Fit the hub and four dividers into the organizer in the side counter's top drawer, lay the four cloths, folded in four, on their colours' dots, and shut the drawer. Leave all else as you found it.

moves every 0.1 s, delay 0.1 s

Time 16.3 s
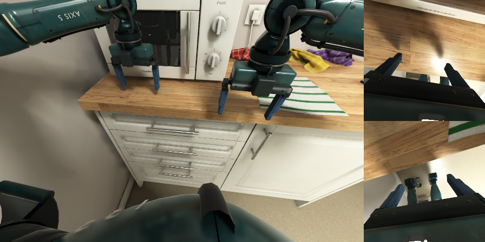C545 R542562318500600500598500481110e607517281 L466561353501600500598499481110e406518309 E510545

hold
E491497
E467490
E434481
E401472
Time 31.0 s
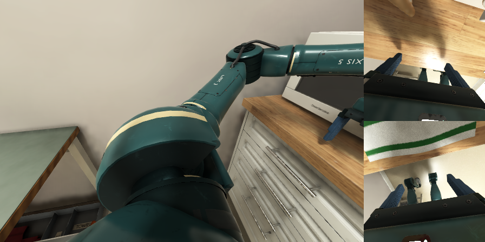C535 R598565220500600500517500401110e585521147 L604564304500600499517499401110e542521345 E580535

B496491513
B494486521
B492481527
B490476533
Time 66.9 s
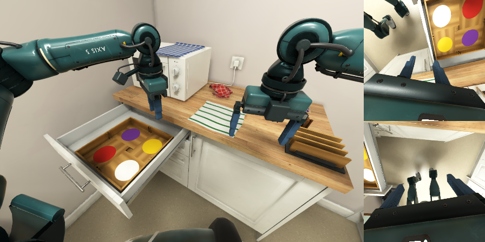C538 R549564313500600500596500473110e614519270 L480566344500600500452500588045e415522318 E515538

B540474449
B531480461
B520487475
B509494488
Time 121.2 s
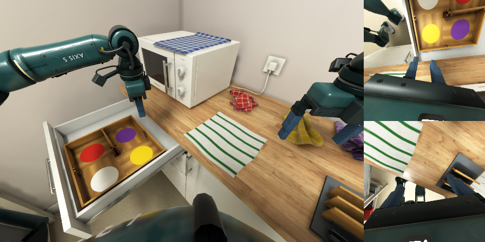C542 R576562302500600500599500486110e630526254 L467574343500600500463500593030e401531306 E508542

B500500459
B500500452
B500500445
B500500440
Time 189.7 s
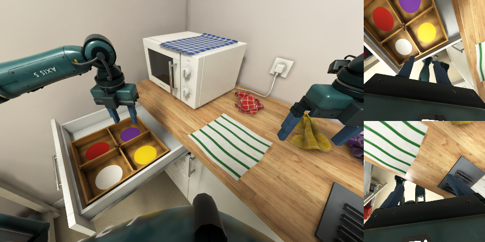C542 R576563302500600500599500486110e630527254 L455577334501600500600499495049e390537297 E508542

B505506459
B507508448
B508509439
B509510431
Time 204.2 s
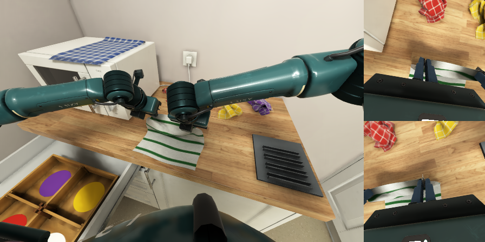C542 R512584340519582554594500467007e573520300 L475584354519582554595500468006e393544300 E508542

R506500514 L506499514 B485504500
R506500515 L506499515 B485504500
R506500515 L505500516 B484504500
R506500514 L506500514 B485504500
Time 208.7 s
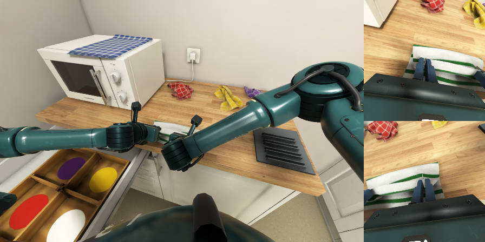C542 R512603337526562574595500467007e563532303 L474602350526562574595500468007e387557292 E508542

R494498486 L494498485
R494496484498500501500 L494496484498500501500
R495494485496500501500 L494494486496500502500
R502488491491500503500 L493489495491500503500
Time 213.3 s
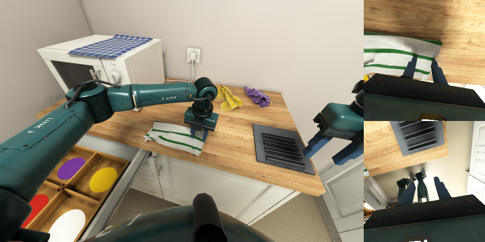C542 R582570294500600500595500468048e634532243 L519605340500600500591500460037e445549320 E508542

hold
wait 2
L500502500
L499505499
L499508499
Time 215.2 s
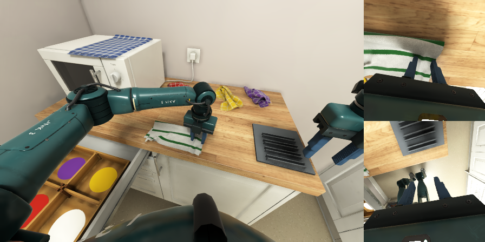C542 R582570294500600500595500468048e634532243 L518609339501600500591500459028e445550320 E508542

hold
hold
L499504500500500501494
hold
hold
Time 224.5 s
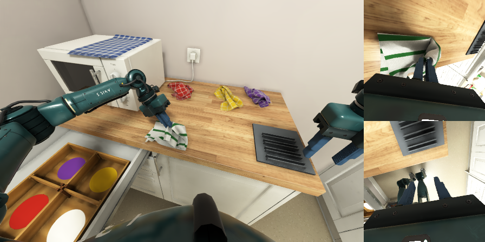C542 R582570294500600500595500468048e634532243 L488599350555581479576442472008e406559307 E508542

L489512503495499489500
L491510503497499490500
L494506502498500493500
L497503501499500497500
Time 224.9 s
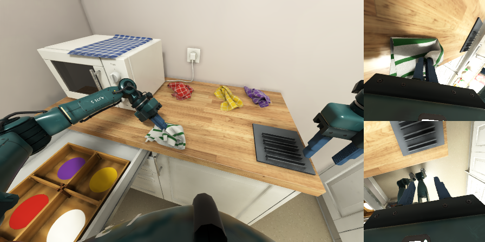C542 R582570294500600500595500468048e634532243 L484603352566572476567430475008e403563304 E508542

hold
hold
hold
L503496498501500504500
L507492497502501507500
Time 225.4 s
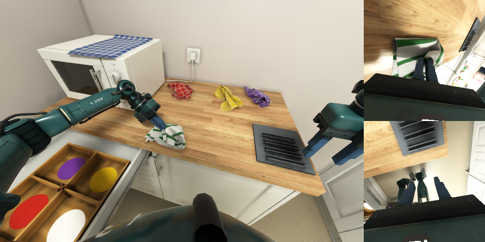C542 R582570294500600500595500468048e634532243 L484603352566571476567430476008e403564304 E508542

L510488497504501511500
L512485496506501514500
L513483496506501515500
L513483496506501515500
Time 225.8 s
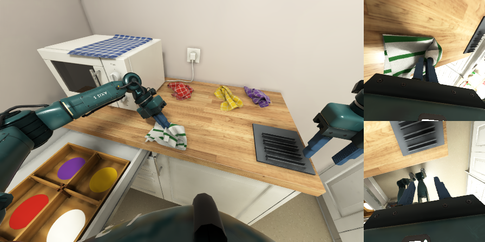C542 R582570294500600500595500468048e634532243 L489598350552583480578444471008e407557308 E508542

L513483496506501515500
L513483496506501514500
L514484496506501515500
L514487496505500515500
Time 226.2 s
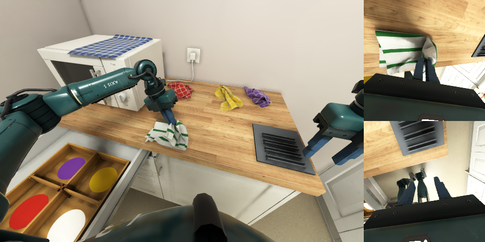C542 R582570294500600500595500468048e634532243 L493591348535593486586463466008e413551313 E508542

L516492495505500515500
L517498493506500515500
L518501493506500515500
L518502494506500514500
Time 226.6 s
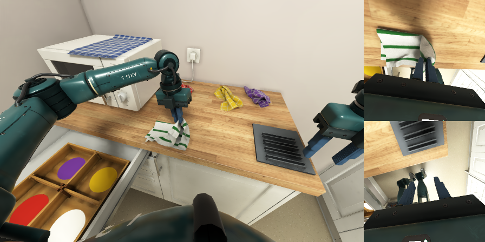C542 R582570294500600500595500468048e634532243 L500588346513599494592486464008e425544317 E508542

L517508494505500512500
L516514494504501509500
R500500500 L516517494503501507500
L516516494503500506500
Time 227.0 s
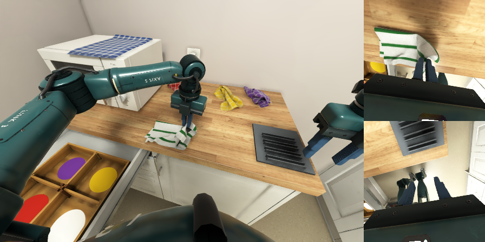C542 R582570294500600500595500468048e634532243 L508592343494600502593507463008e440542320 E508542

L517517494503500507500
L516516494503500507500
L516516494503500507500
L515516494503500507500
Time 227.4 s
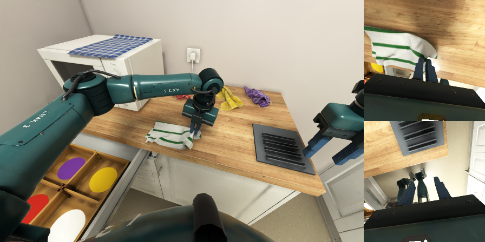C542 R583570294500600500595500468048e634532243 L514598341485599506592516463008e449543320 E508542

L513513496502500506500
L509509497501500504500
L504504498
hold
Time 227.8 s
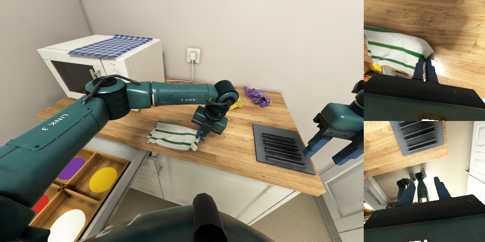C542 R583570294500600500595500468048e634532243 L519604339476597509590526464008e458545319 E508542

hold
hold
L503501499
L506502498500500500522
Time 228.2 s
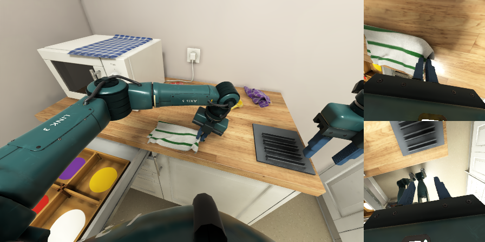C542 R583570294500600500595500468048e634532243 L520604339476597509590526464008e459545319 E508542

L509502497
L510500496500500500526
L510497496
L507493497500500499518
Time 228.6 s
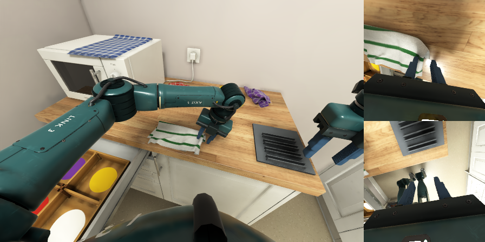C542 R583570294500600500595500468048e634532243 L523605337476597509590526464036e462545318 E508542

L497487501500500498500
L486481505499499496512
L480478508498499495500
L479479509497499494512
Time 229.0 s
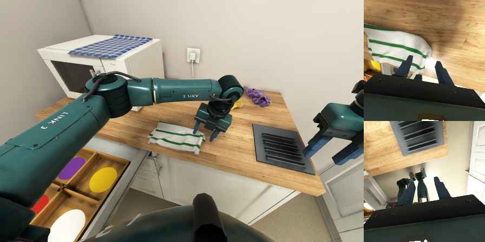C542 R583570294500600500595500468048e634532243 L521598338480598508591522465060e459543319 E508542

L480484508497499494500
L480489508498499495511
L480495508498499495500
L480499508498499495511
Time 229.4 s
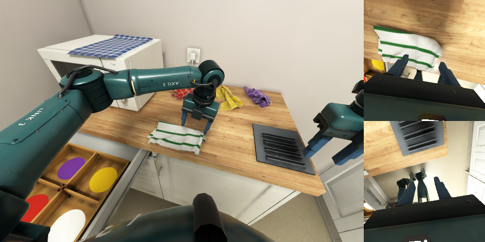C542 R583570294500600500595500468048e634532243 L511592342489599504593512465080e444541320 E508542

L480501508498500495500
L480501508498500495512
L480500508498499494500
L481500507498499495500
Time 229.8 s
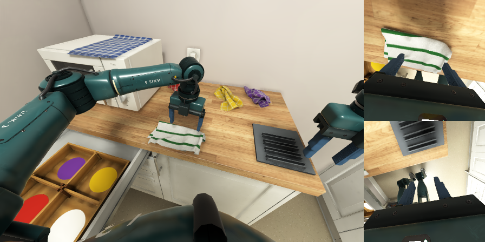C542 R583570294500600500595500468048e634532243 L503592346497600501594503466100e433542319 E508542

L488500505498499497500
hold
L500500500500500500500
hold
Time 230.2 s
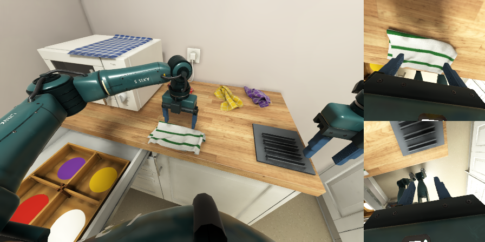C542 R583570294500600500595500468048e634532243 L500592347500600499594500466100e430543319 E508542

hold
R491503504 L495501499500500500494
R481506509 L491501498500500500485
R470509515 L486501496500499500500
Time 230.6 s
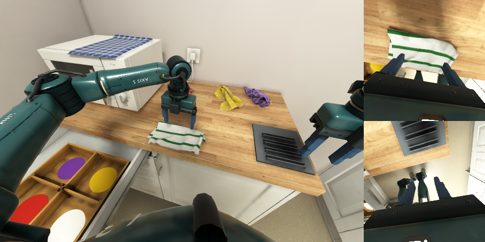C542 R580571295500600500595500468048e633532244 L498592346500600500594500466092e429543319 E508542

R464512518500500500497e486493538 L482501496500499500487
R461513519500499500500e483493540 L481501495
R461513519500499500495e479495541 L481501495500499500489
R460513519e477497540 L481501494
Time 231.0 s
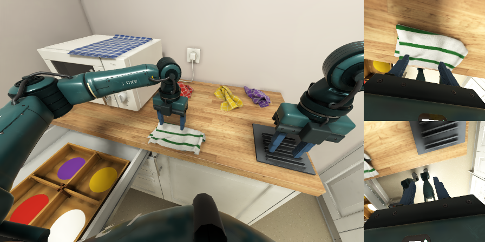C542 R565576303500600500595499468043e628530260 L491593344500600500594500467071e422543317 E508542

R460513519 L481501495500499500489
R460513519 L481501495
R461513519501499501496 L481501495499499500489
R461513519 L481502494
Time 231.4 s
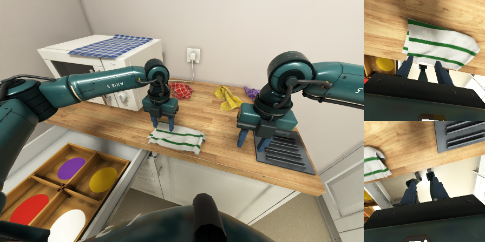C542 R546582312500600499595499469039e613530280 L482593342500600500595500469047e412544313 E508542

R461513519 L482502494500500501492
R461516517e465502527 L483503495
R462520515500500500497e466505524 L486506495500499500497
R462521515 L490512494
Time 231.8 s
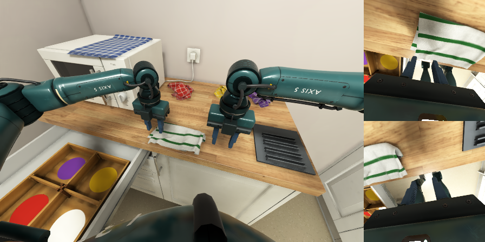C542 R529589320500600499595499469037e598531292 L475595340500600500595500469036e406544309 E508542

R463522515 L495516493
R467525514 L498519495
R472527511 L500519497
R482525507 L500515499
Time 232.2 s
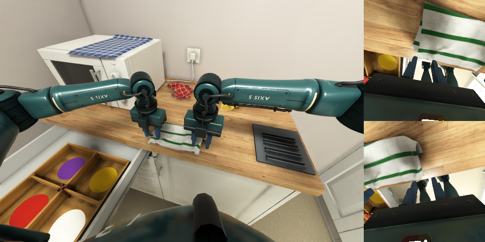C542 R516598325501600499595499469036e587536298 L473601338500600500595500470036e404547308 E508542

R492521503 L500510499
R498512501 L500505500
hold
hold
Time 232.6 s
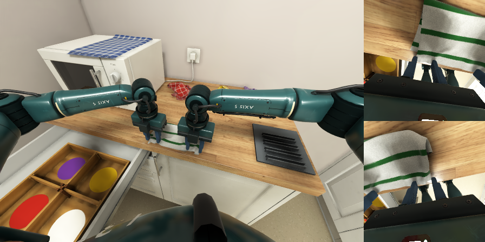C542 R513605326500600500595500469036e582540300 L473605338500600500595500470036e404549308 E508542

hold
R500502500 L500501500
R500505501 L500505501
R500507502 L500508501
R500508502 L501508501
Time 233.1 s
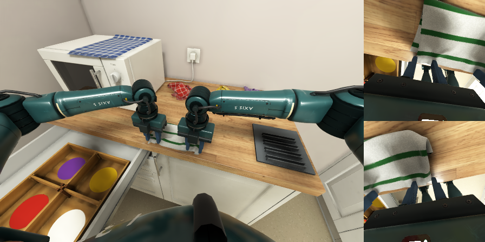C542 R513607327500600500595500469036e582541300 L473607338500600500595500470036e404549308 E508542

R500507501 L501507501
R499505501 L500505500500500500497
R499504500 L500504500
R500503500500500500497 L500504500
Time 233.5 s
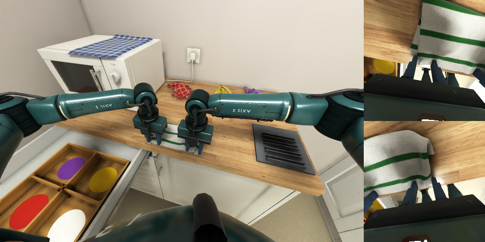C542 R513609327500600500595500469036e581543301 L474609338500600500595500470033e404551308 E508542

R500504500
R500504500500500500490
R500503500500500500497 L499503500500500501497
R501503500 L500503500
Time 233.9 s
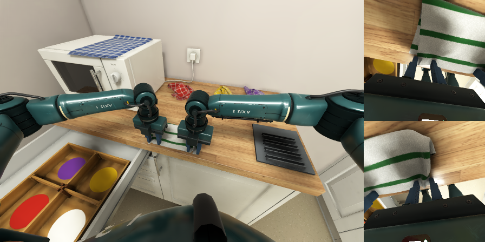C542 R512610328499600500595501469026e582543301 L474609338501600500595500470030e404551308 E508542

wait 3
L499504500
hold
R500504500 L499503500
hold
R501503500
L499504500
hold
R500503500499500499494 L500504500499500500495
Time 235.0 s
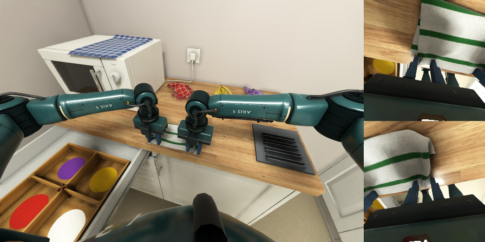C542 R513610328499600500595501469030e582543301 L474609338500600500595500470030e404551308 E508542

L500503500
hold
R501504500 L499504500
R500504500500500500495 L499504500500500501494
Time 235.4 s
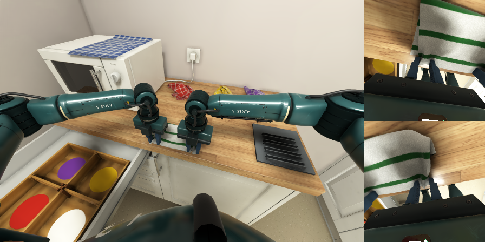C542 R512610328500600500595500469025e581543301 L474609338501600500595499469026e404551308 E508542

R500503500
L499503500
R501504500
R501504500499500499495 L499504500499500501494
R500503500
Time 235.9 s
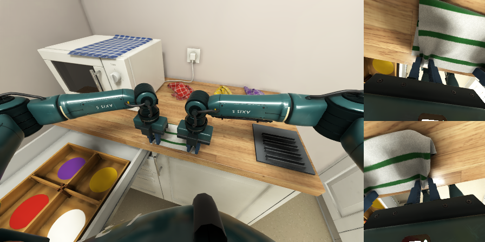C542 R512610328499600501595501469016e581543301 L475609338501600500595499469016e405551308 E508542

R500503500
hold
R500504500500500499494 L499504500500500501495
hold
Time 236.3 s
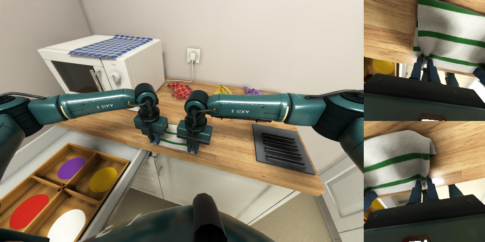C542 R512610328499600500595501469016e581543301 L475609338501600500595499469015e405551309 E508542

L498503500
hold
R500503500499500500495 L499504500499499501495
R500503500499500500495 L499504500499499501495
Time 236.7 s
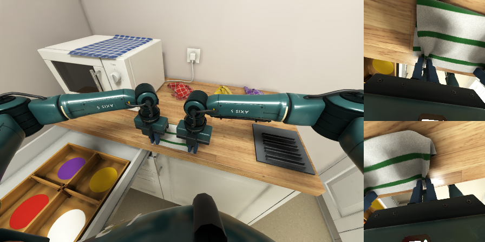C542 R511610328499600500595501469006e580543301 L475609338501600500595499469007e405551309 E508542

R501504500 L498504500
L498504500500500501500
hold
R502504500500500499490
hold
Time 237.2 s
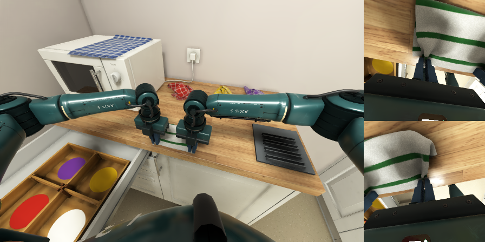C542 R511610328499600500595501469006e580543301 L475609338500600500595500469007e405551309 E508542

hold
R503504499
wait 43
R503505499
hold
hold
R502498499 L498497500
R502491500498500498500 L499490500
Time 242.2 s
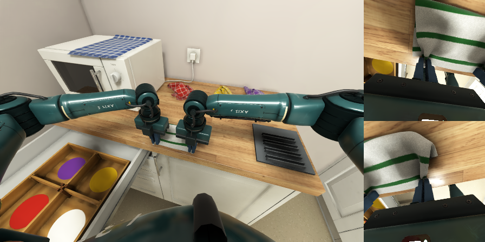C542 R511610328499600501595501469003e580543301 L475609338501600500595499469007e405551309 E508542

R502482501500500498500 L500481503501499501500
R502475503502501498500 L500474504503499500500
R503472503503501498500 L500472505504500499500
R503472504504500498500 L500472507505500499500
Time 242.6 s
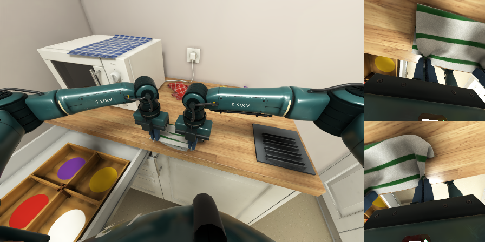C542 R511601329501600502595500469003e580537301 L476601338501600502595500469007e405547309 E508542

R503473505505500497500 L501472507505499499500
R503473505505500497500 L501471507505499499500
R503472505505500498500 L500471507506500499500
R503473504505500498500 L500472507506500499500
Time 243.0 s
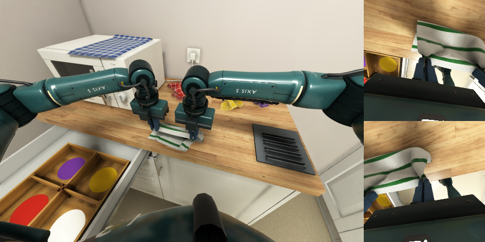C542 R512590331504599509595499469003e580530300 L477589341503600509595500469007e405542309 E508542

R503473504505500498500 L501472507505499499500
R502472504505500498500 L501472507505499499500
R503472503505500497500 L500471506506500499500
R502473501505500497500 L500471503506500499500
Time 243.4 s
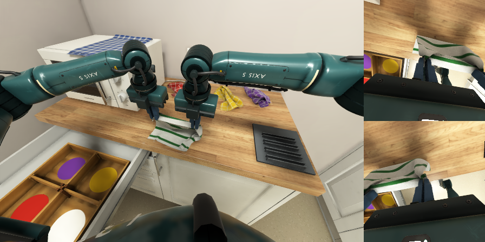C542 R513579332505599516595500469003e580525299 L478579343505599516595500469007e405539309 E508542

R501473497506500497500 L498472498507499499500
R500473493507500497500 L498472495508499498500
R500473492508500497500 L497472494508499498500
R500474492507500497500 L497472493508499498500
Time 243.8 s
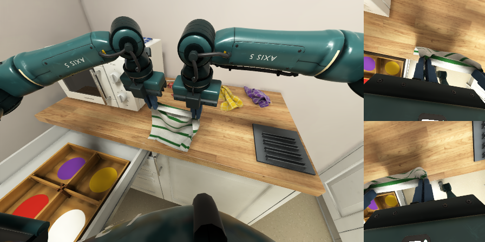C542 R513566331509596526595499469003e580516297 L478566342509596527595500469007e403533307 E508542

R500474492507500497500 L497473493508500498500
R500474492507501497500 L497472493508500498500
R500473492507501497500 L497472493507499498500
R500474492507500497500 L497473493507499498500e494486493
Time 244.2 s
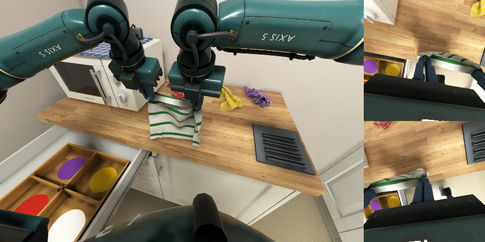C542 R512555328512592537595500468003e579509294 L477554339512592537595500469007e400529305 E508542

R500479494506500497500 L498478495506499499500
R500485495504500498500 L498484497505499499500
R501493497 L498492499
R501498499 L498497500
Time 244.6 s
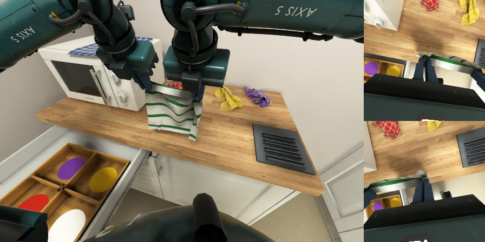C542 R512547326515589544595500469003e578505292 L477546337514589544595500469007e399525304 E508542

hold
hold
hold
hold
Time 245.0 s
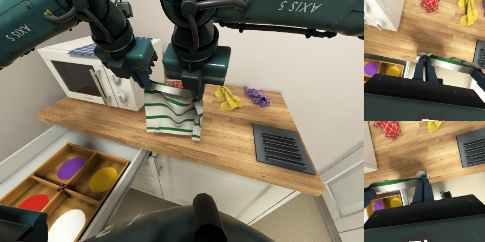C542 R512547326515589544595500469003e578505292 L477546337514589544595500469007e399525303 E508542

hold
hold
hold
hold
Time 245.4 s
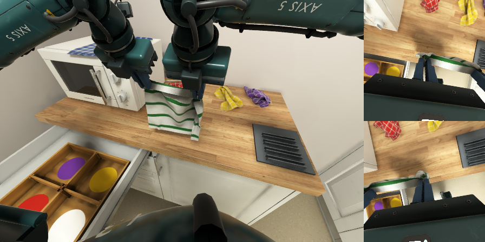C542 R512547326515589544595500469003e578505292 L477546337514589544595500469007e399525303 E508542

hold
hold
hold
hold
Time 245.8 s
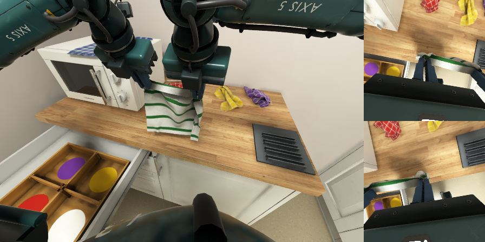C542 R512547326515589544595500469003e578505292 L477546337514589544595500469007e399525303 E508542

hold
hold
hold
hold
